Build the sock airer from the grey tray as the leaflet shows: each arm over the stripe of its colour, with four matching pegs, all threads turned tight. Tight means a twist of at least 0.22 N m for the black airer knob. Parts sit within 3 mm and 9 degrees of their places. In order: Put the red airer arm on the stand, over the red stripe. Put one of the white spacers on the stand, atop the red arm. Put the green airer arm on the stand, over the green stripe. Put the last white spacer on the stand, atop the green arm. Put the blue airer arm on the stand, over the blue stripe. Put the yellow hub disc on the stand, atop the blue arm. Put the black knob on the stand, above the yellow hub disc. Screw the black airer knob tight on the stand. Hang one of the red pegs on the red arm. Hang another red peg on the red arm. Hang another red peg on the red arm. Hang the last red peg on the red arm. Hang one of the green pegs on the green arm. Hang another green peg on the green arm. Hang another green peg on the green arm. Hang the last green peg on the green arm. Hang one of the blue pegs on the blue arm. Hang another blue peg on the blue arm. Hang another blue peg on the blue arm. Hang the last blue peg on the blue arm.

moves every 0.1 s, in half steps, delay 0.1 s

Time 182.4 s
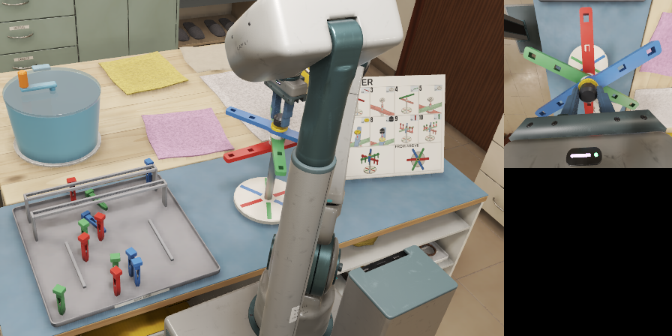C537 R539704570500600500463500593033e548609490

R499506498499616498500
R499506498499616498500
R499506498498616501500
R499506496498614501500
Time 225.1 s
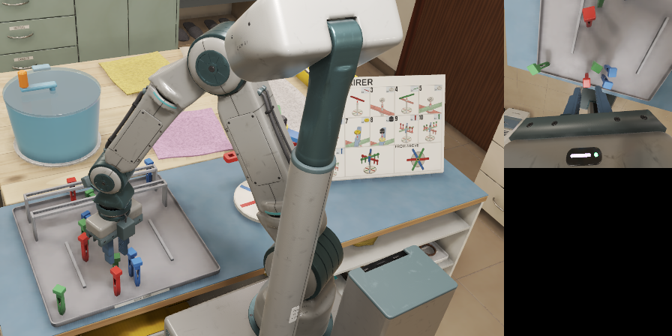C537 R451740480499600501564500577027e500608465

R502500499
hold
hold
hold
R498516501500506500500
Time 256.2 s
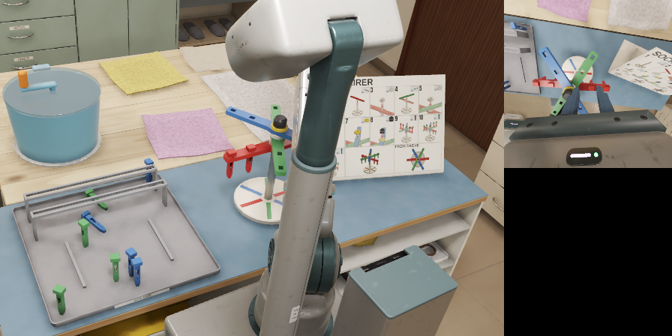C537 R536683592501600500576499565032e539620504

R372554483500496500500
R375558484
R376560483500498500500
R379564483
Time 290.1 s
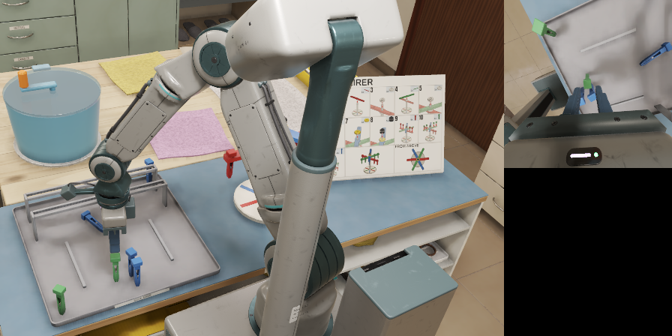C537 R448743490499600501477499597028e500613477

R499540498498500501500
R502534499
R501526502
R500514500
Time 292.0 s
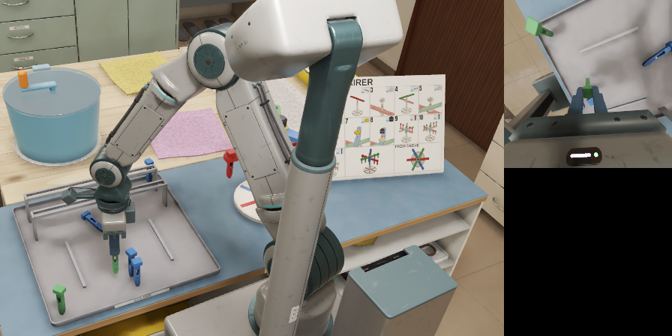C537 R448739491498600500479499598017e504610476

R508398523501510497500
R522402538502518499500
R542402556502530499500
R562410572501540497500
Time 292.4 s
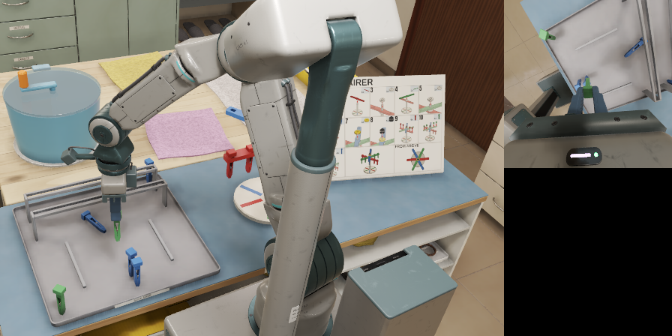C537 R449721496499600501487499599017e513605470

R574418583501548497500
R581428591500552500500
R585434593500554500500
R589440592500556500500
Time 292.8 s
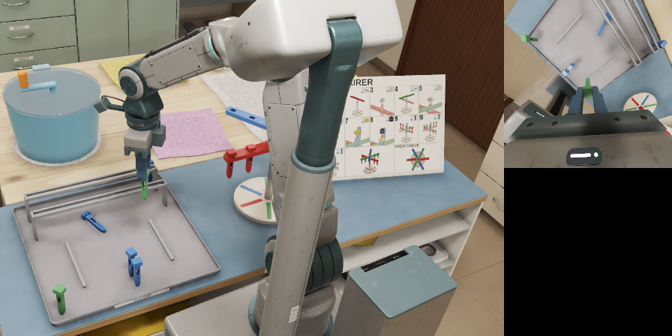C537 R466702515500600501524499597017e526599464

R589444592502556499500
R592450593502556499500
R593454595500558500500
R594458596500558500500
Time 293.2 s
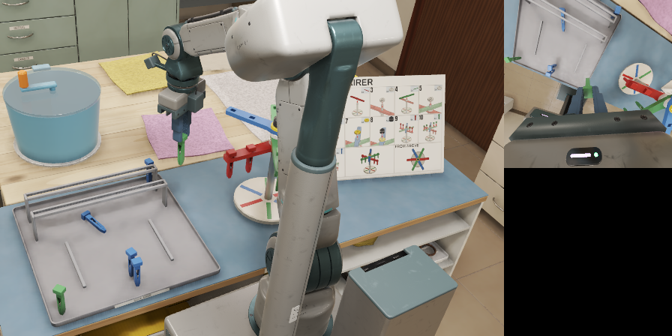C537 R485690534501600501560498580017e530599465

R594462596500556500500
R594468596500554500500
R595474598500554500500
R597484601502552499500
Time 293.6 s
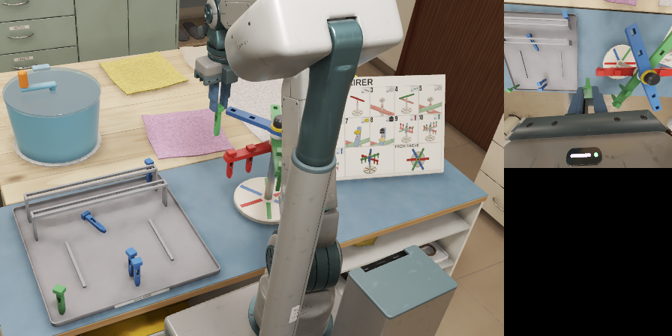C537 R505683554501600501587499550017e533602474

R597494601502550499500
R596508600501546502500
R593520599501542502500
R584536591500534500500
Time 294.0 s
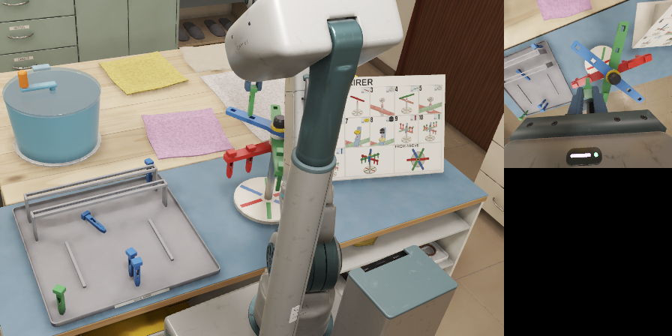C537 R525682574500600501599499517017e535609490

R570548578502524499500
R551548555502514499500
R533540536503508501500
R516522518
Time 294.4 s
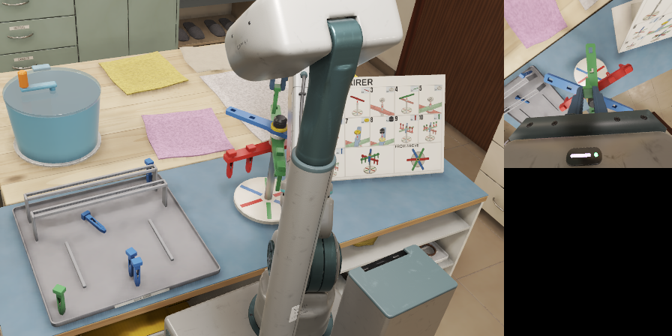C537 R538691589501600500600499501017e538618502

R504510507
hold
R499500498
hold
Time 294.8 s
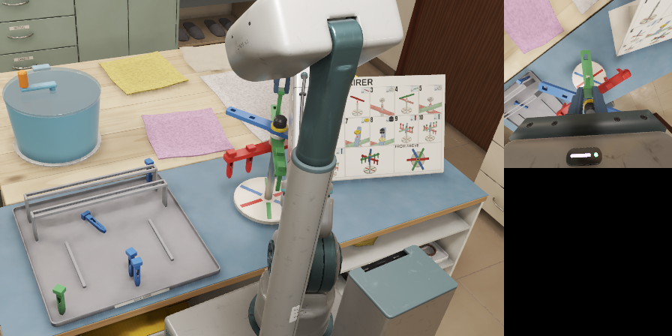C537 R539694590501600501600499500017e538619502

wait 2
R500508500
R500514500499500498500
R500518500
R500518500
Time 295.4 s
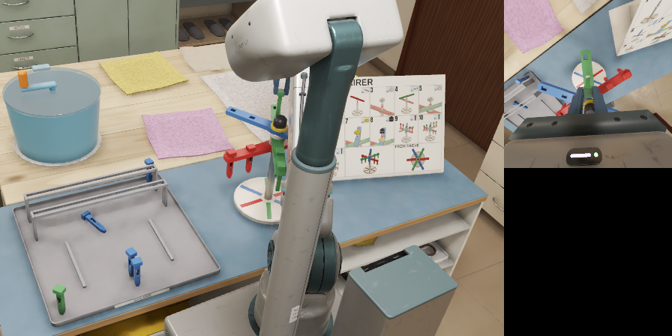C537 R540695590501600501600499500017e538619503

R500518500
R500520500
R500530500
R500544500
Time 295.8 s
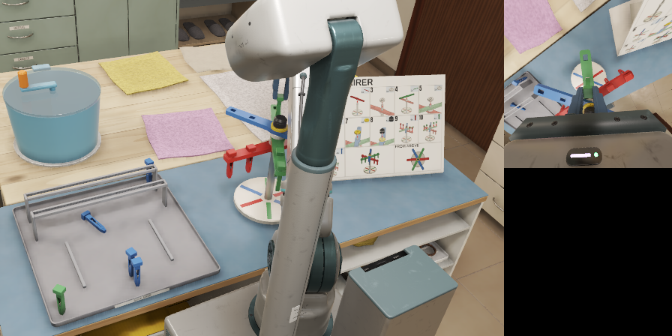C537 R540699590502600501600498500017e538620504

R498554501
R498558501
R500548500
R500534500
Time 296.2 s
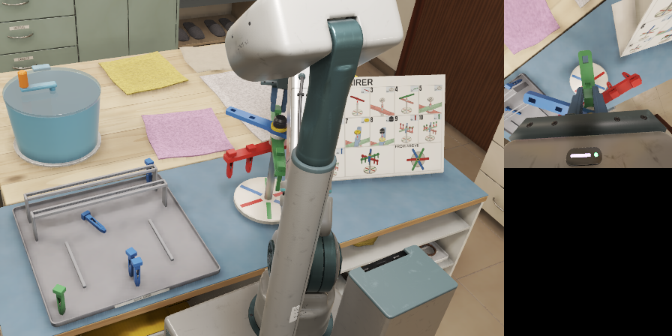C537 R539710590502600501600498500017e538622507

R500516500
hold
hold
R500502500500500500511
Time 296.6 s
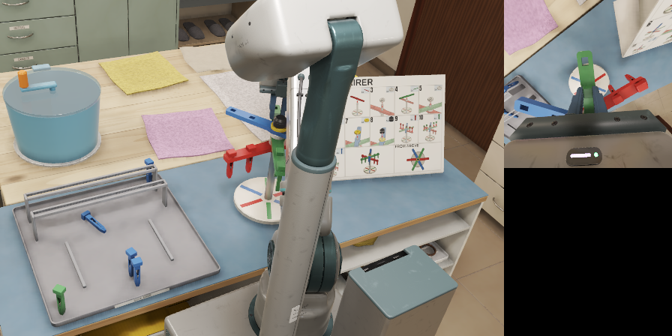C537 R540713590502600501600498500017e538623507

hold
hold
hold
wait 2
R500480500
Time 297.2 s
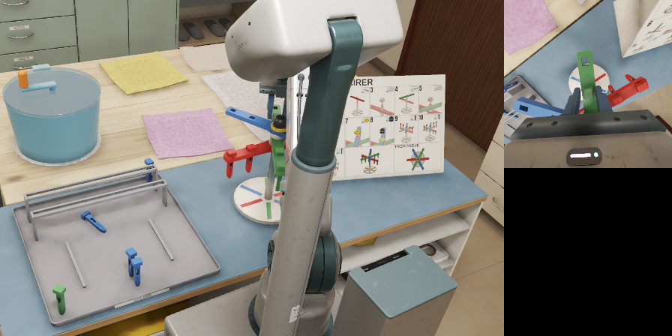C537 R540714590502600501600498500028e538623507

R502460499
R502442499
R501440497500498500500
R492450491500496500500
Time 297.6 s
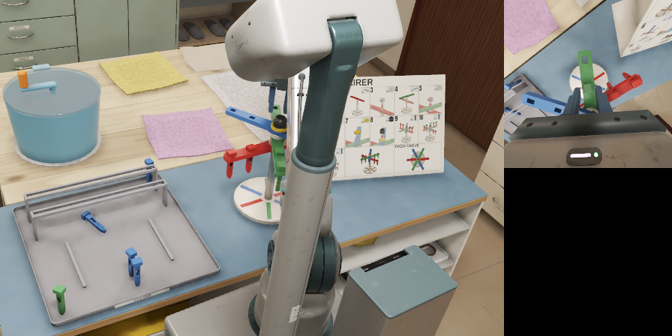C537 R540705590502600501600498500028e538620504

R479464475500492500500
R456478450500486500500
R435486430500478500500
R418498411499472503500
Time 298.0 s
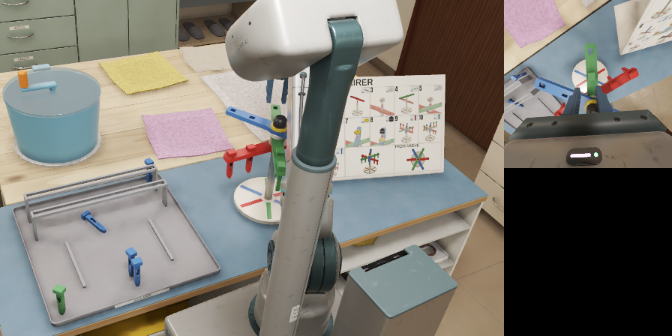C537 R533698584501600502600499508028e536613496

R407508398499468503500
R402514394498466501500
R402516394498466501500
R405518395498468501500
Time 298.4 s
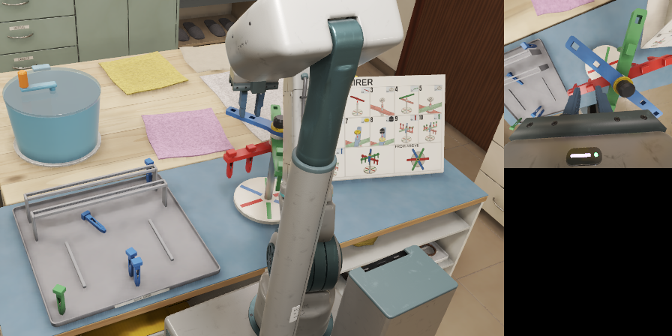C537 R517700566500600502596500528028e533606485

R407520398498468501500
R407522398500468500500
R407524398500468500500
R407526398500468500500
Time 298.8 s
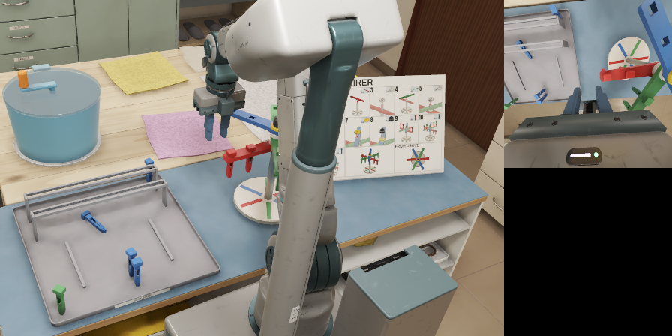C537 R495705542499600501586500552028e528601471

R408528400500468500500
R408530400498468501500
R408530400498470501500
R408532400500472500500
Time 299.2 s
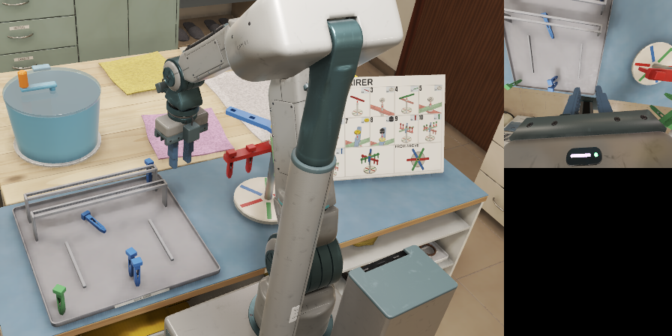C537 R478710524499600501574500568028e525600467

R408536400500474500500
R409538402500474500500
R411542400500476500500
R412544402500478500500
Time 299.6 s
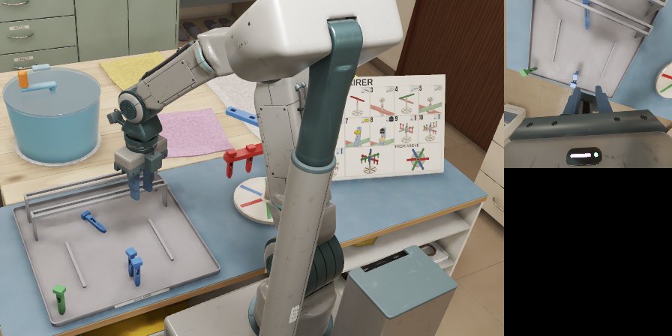C537 R456718500499600501557500582028e514603466

R410548403498478501500
R412552405498480501500
R415554407501484502500
R421556413501488502500
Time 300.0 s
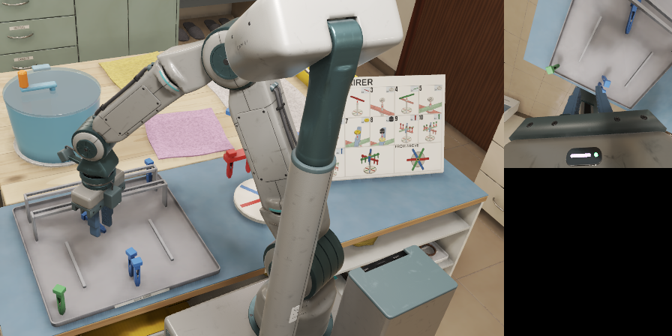C537 R440727483499600500546500589028e503607466

R431554423498492501500
R447546441498494501500
R464532459
R481516479
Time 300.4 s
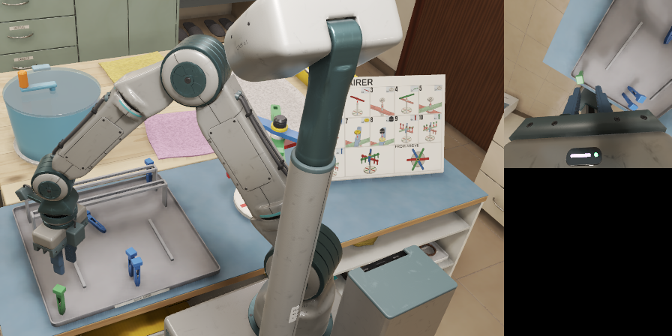C537 R425739466499600500539500592028e486616463

R493506493
hold
hold
hold
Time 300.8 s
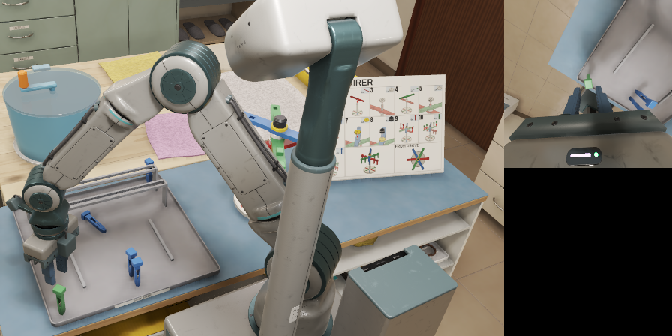C537 R423740464499600500539500592028e485617463

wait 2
R501516502500498500500
R501534502500496500500
R501544502500494500500
R500542500e479524511
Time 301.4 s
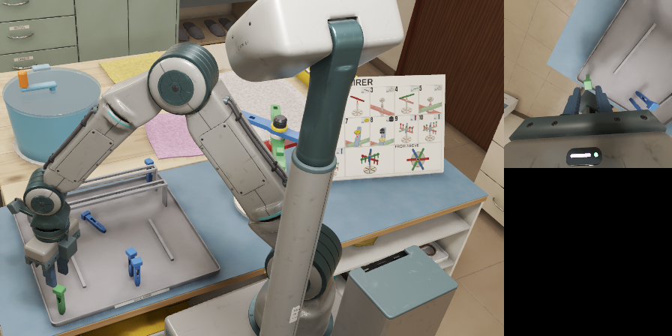C537 R423745464499600500538500593028e482620464

R500534500
R500526500
R500514500
hold
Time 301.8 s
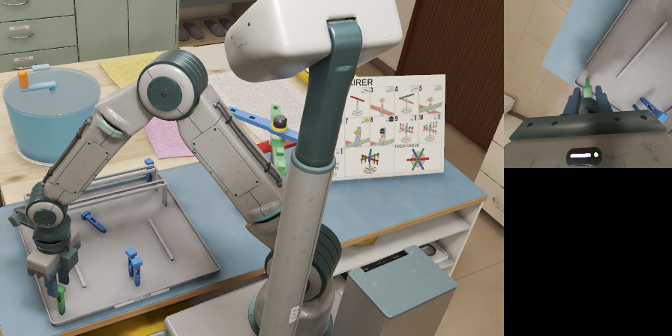C537 R423751464499600500536500593028e479623465

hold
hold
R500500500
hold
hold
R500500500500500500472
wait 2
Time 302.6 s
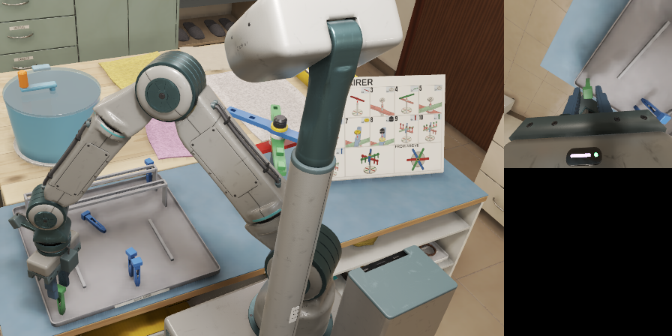C537 R423751464499600500536500593023e479623465

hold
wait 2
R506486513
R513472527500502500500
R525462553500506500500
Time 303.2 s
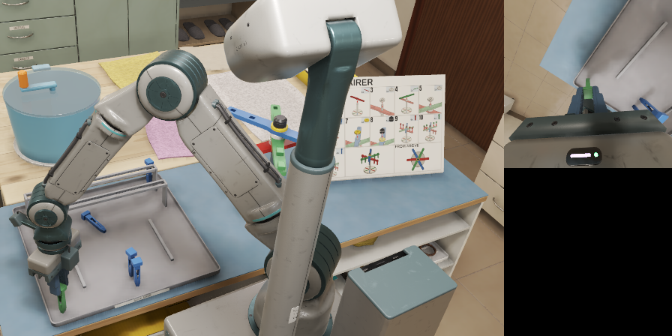C537 R425749467499600500537500593018e482621466

R534458571499510498500
R548454588499514498500
R560450595501518497500
R571444597501524497500
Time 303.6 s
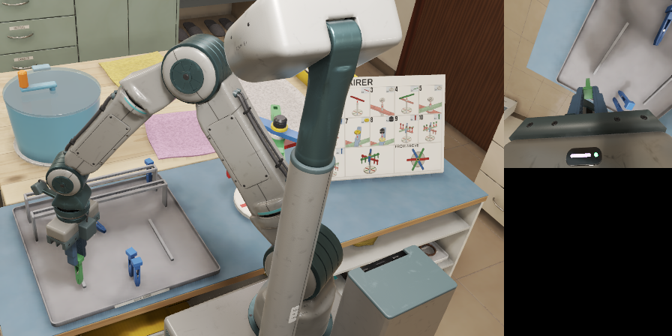C537 R434740483499600500545500589017e493615472

R575440597501528497500
R580440596501528497500
R580440596502528499500
R579438594500530500500
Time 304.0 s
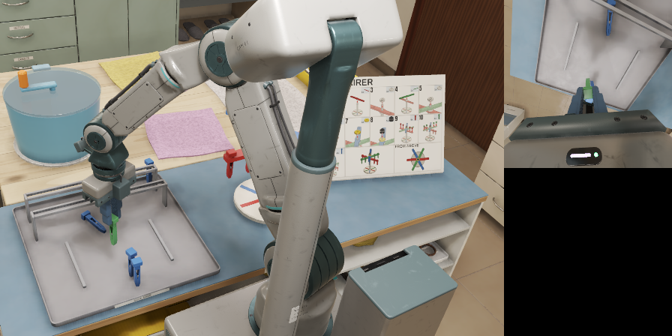C537 R450727503500600501562499578017e507608473

R577438593500530500500
R577438593499530498500
R578438590501530497500
R578438590502532499500
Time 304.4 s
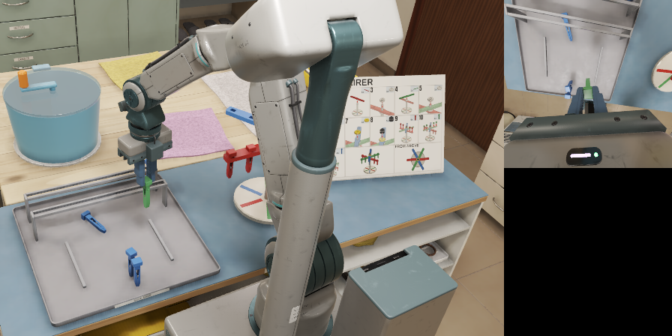C537 R466714522501600500578499563017e518604473

R578438590502532499500
R578438590500532500500
R581440591500532500500
R581442591500530500500
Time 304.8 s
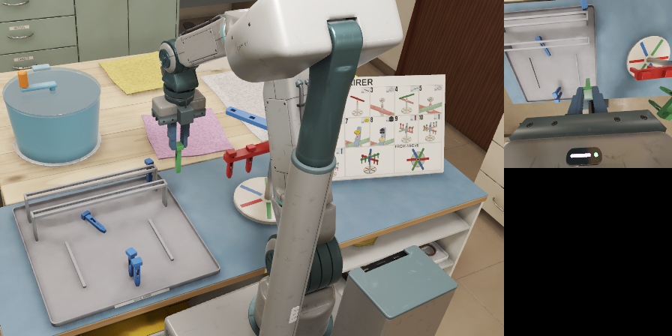C537 R482701541501600501590499543017e525603474

R582444592500530500500
R583450594500528500500
R584456596500528500500
R585460597502528499500
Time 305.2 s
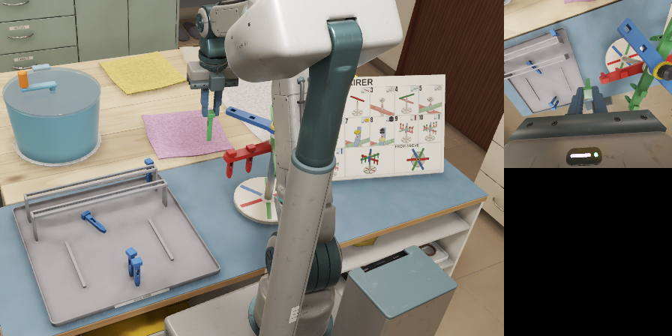C537 R500691560501600500597499524017e528605481

R586466599502526499500
R589476600502524499500
R589486600500520500500
R589500600501516502500
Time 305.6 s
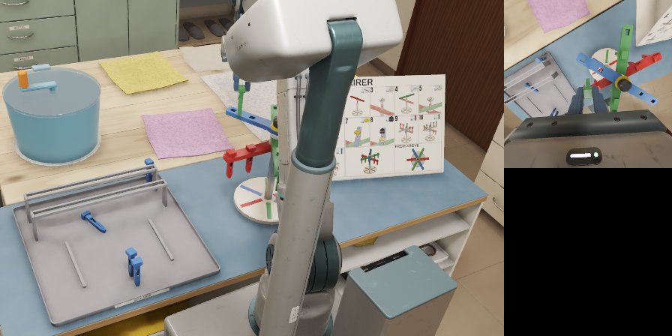C537 R518685581501600500600499507017e531613494

R587512601501514502500
R582524592
R569534579502504499500
R553536559
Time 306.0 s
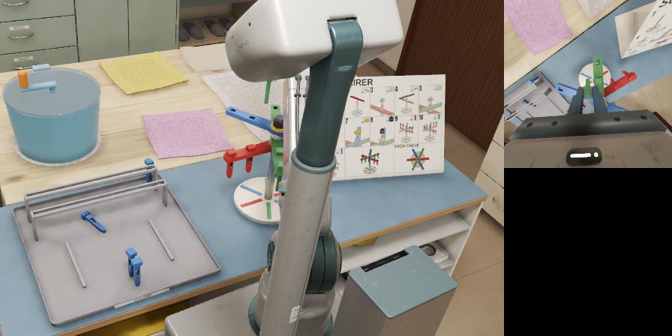C537 R533688598501600500600499501017e536624507

R535530539
R519516521
R505506508
hold
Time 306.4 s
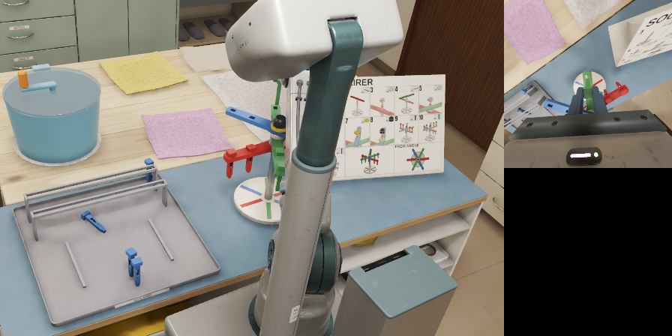C537 R540694605501600501600499500017e539633516

hold
hold
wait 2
R499510498500498500500
R497518499501498502500
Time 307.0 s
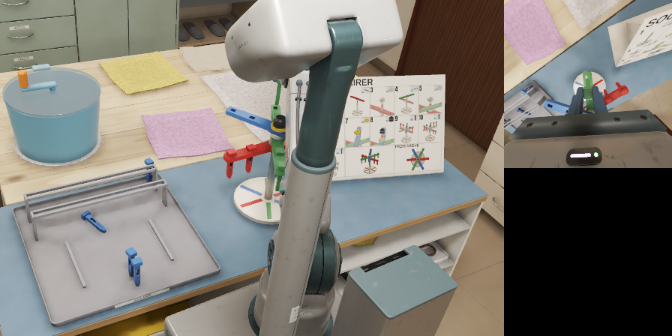C537 R539694605501600501600499501017e539633516

R497520499
R500516500
R500518500
R500520500
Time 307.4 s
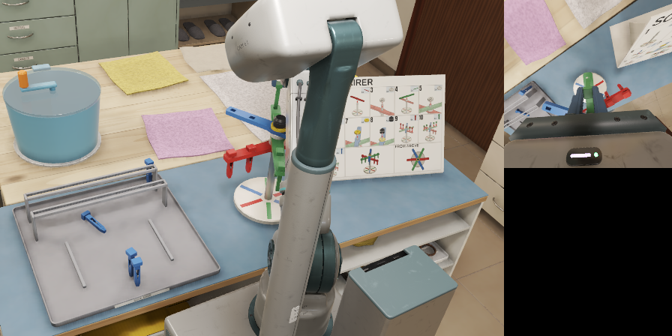C537 R539698605501600501600499501017e539633516

R500532500
R500544500
R500554500
R498556501e507510510
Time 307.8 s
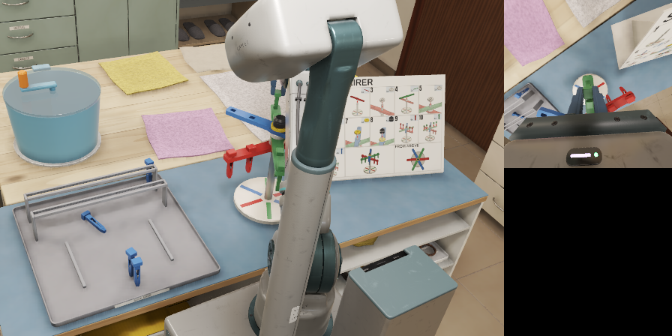C537 R539705605501600501600499501017e539634516

R500548500
R500534500500500500500
R500516500
hold
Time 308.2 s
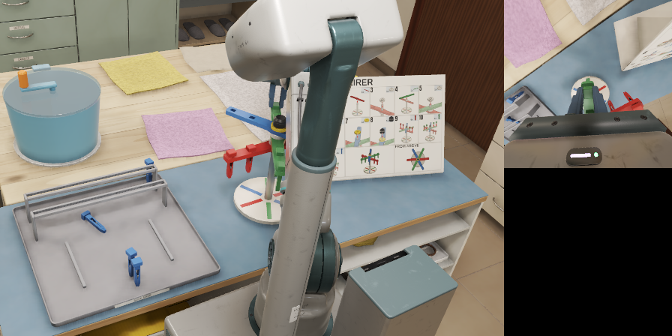C537 R539714605501600501600499501017e540636518

hold
R500502500500500500511
hold
hold
R500500500
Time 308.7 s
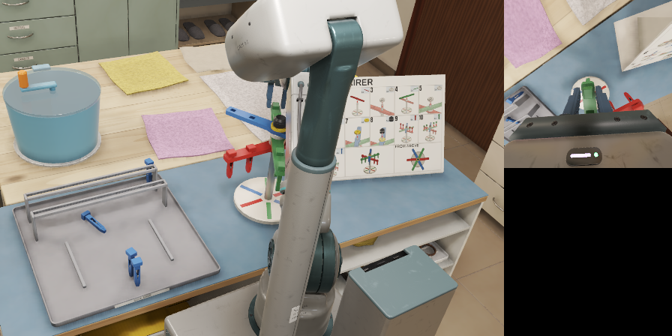C537 R539714605501600501600499501028e540636518

hold
hold
R501482497500498500500
R501462494500498500494
R501440490500496500500
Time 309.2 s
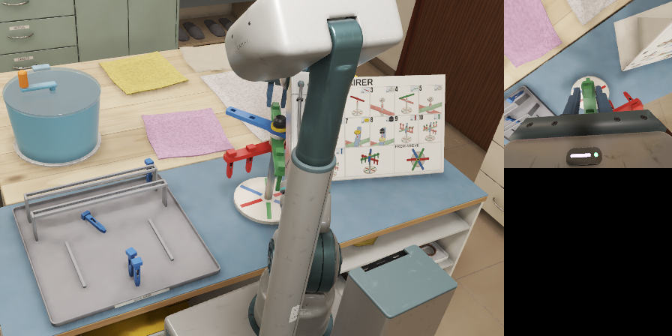C537 R539712605501600501600499502026e540635518

R498432487500494500500
R493438483503494501500
R485452477503492501500
R463470462503488501500
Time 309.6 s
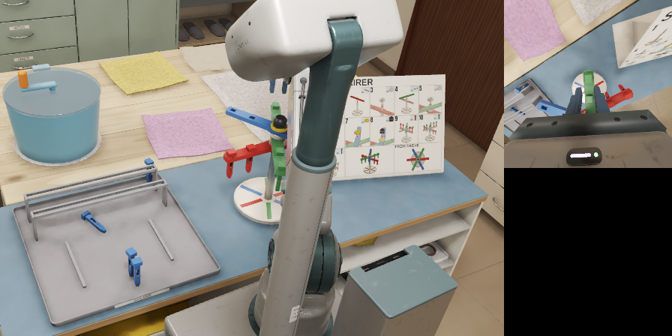C537 R538698601500600503600499507022e540628512

R442484447503482501500
R420502428506478501500
R404514419507476503500
R396526415507474503500
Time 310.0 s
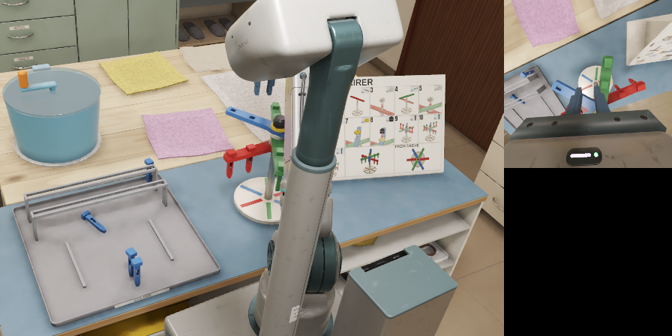C537 R523698588499600506598500521022e535616499

R398532416507474503500
R398536416506474501500
R399538418506474501500
R398542421505474504500
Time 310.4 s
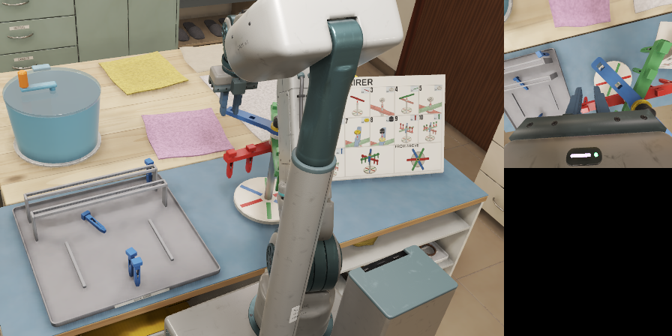C537 R501705571496599510592500539022e529609488

R399544423505476504500
R399544423505476504500
R397546424505476504500
R397550426505478504500
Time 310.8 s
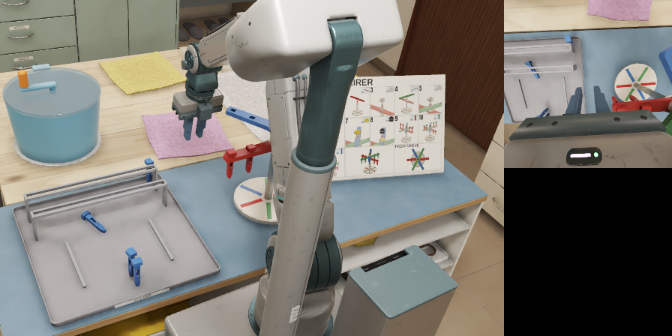C537 R480714555491599513584500554022e523607484

R399554430504478502500
R399558433504478502500
R398560435505480504500
R399566437503482505500
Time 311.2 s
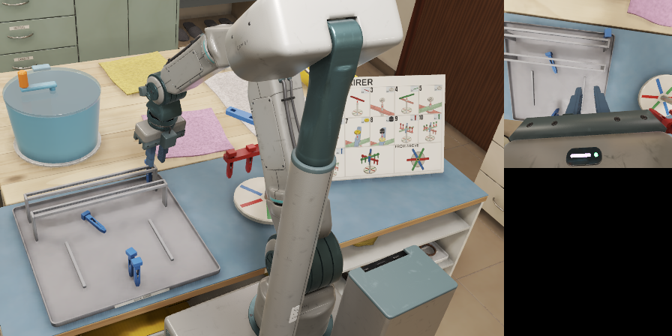C537 R459726541487598515575500567022e513611484

R401570443502482503500
R408572455501484502500
R419568464501488502500
R441556476501494502500
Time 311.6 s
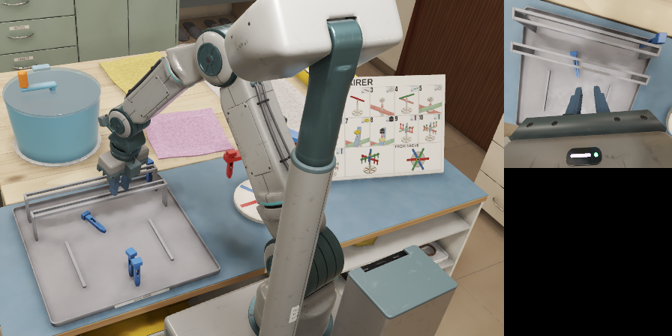C537 R440741531484598514567500574022e498619486

R460540486501496502500
R480522494
R492508498
hold
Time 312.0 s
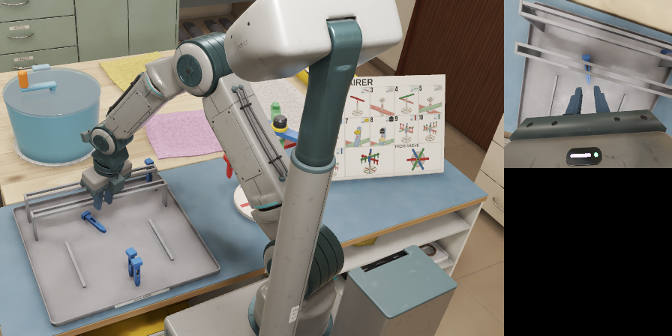C537 R434746529484598514565500576022e493623487

hold
R500500500
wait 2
R499520503501500502500
R495542508499498503500
R492566510499498503500
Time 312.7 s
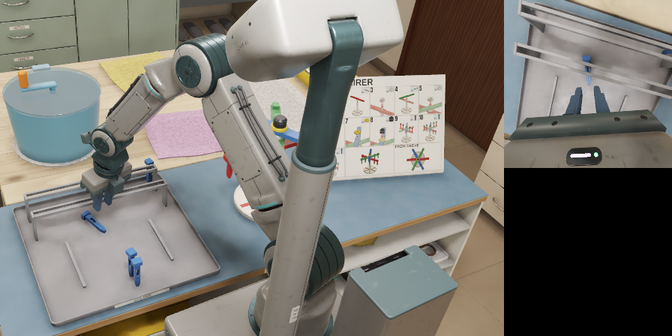C537 R434749529483597515565500576022e493624487

R487574513
R488570508501500502500
R490556507
R493540507
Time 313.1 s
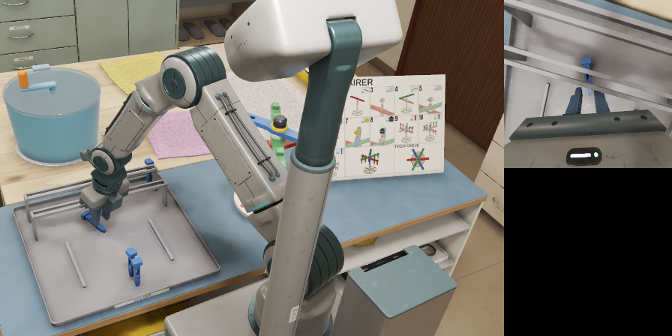C537 R432763531482597514565501576022e487633493

R495528503
R497514502
hold
R500500500
